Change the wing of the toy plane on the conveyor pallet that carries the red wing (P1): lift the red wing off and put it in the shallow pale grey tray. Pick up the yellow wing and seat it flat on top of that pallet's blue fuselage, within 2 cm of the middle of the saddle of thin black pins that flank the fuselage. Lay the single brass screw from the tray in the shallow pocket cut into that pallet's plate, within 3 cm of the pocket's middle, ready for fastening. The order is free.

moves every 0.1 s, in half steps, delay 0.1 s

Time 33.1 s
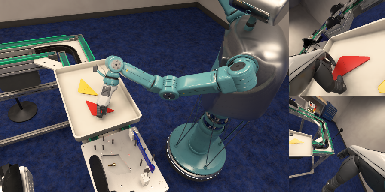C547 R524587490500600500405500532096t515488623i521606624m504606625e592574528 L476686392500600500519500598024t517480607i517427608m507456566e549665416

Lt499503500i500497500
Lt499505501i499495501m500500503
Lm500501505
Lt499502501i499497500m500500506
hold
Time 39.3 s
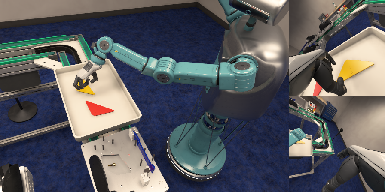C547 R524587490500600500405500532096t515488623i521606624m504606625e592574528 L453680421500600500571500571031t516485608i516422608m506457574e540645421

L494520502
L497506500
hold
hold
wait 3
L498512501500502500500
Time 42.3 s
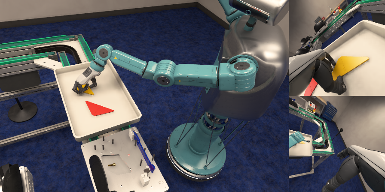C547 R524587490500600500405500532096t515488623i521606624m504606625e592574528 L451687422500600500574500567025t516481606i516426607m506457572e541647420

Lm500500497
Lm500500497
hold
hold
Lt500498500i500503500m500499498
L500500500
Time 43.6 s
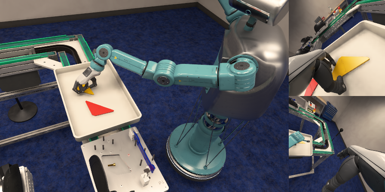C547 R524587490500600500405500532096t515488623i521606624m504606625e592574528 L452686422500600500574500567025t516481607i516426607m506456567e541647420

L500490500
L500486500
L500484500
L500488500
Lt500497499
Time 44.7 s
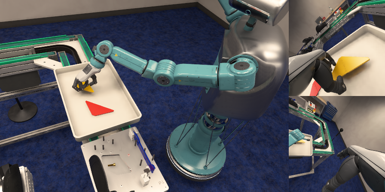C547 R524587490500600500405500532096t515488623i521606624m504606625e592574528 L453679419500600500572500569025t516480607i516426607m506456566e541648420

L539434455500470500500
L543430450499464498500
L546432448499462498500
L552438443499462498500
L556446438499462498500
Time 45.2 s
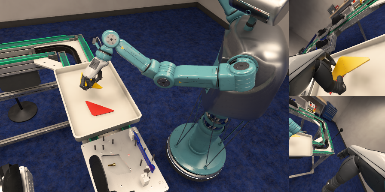C547 R524587490500600500405500532096t515488623i521606624m504606625e592574528 L465661406499600500548500588025t516480607i516426607m506456566e541648419

L559460432499462498500
L563472427499462498500e504510502
L566484425499462498500e510510520
L567494426500462497500e511510522
L566500425499462498500e508512511
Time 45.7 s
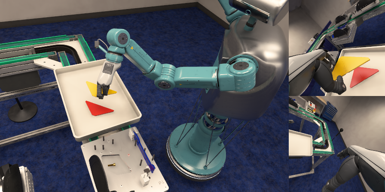C547 R524587490500600500405500532096t515488623i521606624m504606625e592574528 L482655387499600501516499599024t516480607i516426607m506456566e543652420

L566502422499462498500e505512504
L568500424498462497500e502508496
L568500424498460497500e500506490
L568500424499460498500e498506484
L565500423499462498500e495500486
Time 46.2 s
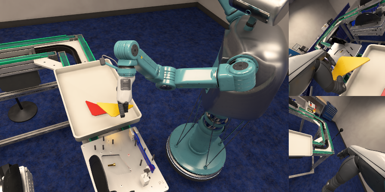C547 R524587490500600500405500532096t515488623i521606624m504606625e592574528 L500655367499600501480499598024t516480607i516426607m506456566e543654418

L565500423499462498500e493492488
L566500425499462498500e491482494
L568500424499462498500e488474494
L566502425499466498500e487484480
L563510427498478497500e495506466
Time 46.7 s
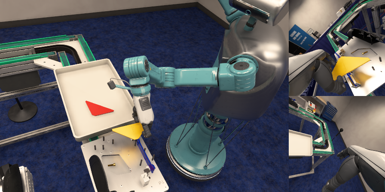C547 R524587490500600500405500532096t515488623i521606624m504606625e592574528 L518655348499600501449499586024t516480607i516426607m506456566e541650415

L556522435
L536534458
L516538481
L504526495
L502510499
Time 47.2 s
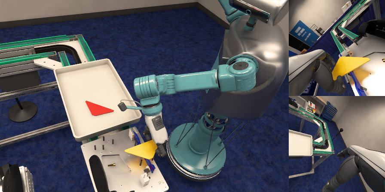C547 R524587490500600500405500532096t515488623i521606624m504606625e592574528 L526662338500600500446500584024t516480607i516426607m506456566e542656411

hold
hold
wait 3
L498508501500496500500
L498518504500494500500
L500520503
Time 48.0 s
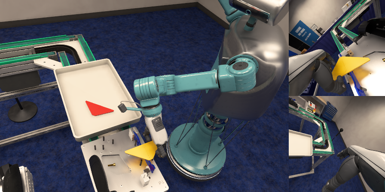C547 R524587490500600500405500532096t515488623i521606624m504606625e592574528 L526664338501600500444500583024t516480607i516426607m506456566e543657411

L500516500
L500514500
L500514500
hold
L500502500
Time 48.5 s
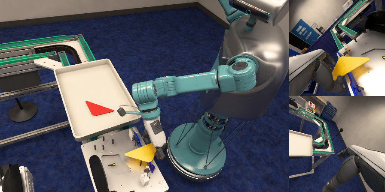C547 R524587490500600500405500532096t515488623i521606624m504606625e592574528 L526668338501600500444500583024t516480607i516426607m506456566e544659412

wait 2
Lt500499500i500501500
Lt500501500i500501500
Lt499501500i500499500
Lt498502500i500498500
Lt500502501i500497500
Lt501502500i500497500m500500503
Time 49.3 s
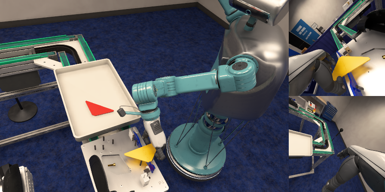C547 R524587490500600500405500532096t515488623i521606624m504606625e592574528 L526668338501600500444500583027t515482607i516424607m506456566e544659412

Lm500501505
Lt500501500m500500505
L500494500m500500504
L500482500m500500503
L501464502
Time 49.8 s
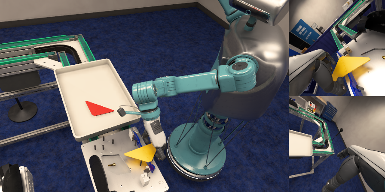C547 R524587490500600500405500532096t515488623i521606624m504606625e592574528 L526666338501600500444500583029t516484607i516423607m506456573e543658411

L502444503
L517432512m500500501
L537432525
L545442533
L541458531
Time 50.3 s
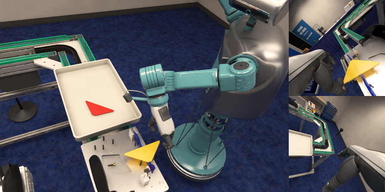C547 R524587490500600500405500532096t515488623i521606624m504606625e592574528 L533650343500600500444500583029t516484607i516423607m506456574e540650413

L529476521
L513490508
hold
hold
hold
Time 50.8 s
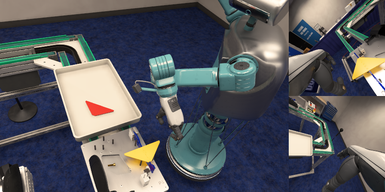C547 R524587490500600500405500532096t515488623i521606624m504606625e592574528 L536647346500600500444500583029t516484607i516423607m506456574e540649414

L500500500
hold
hold
hold
hold
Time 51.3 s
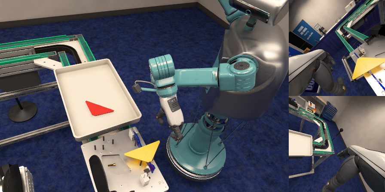C547 R524587490500600500405500532096t515488623i521606624m504606625e592574528 L536647346501600500444500583029t516484607i516423607m506456574e540649414

done
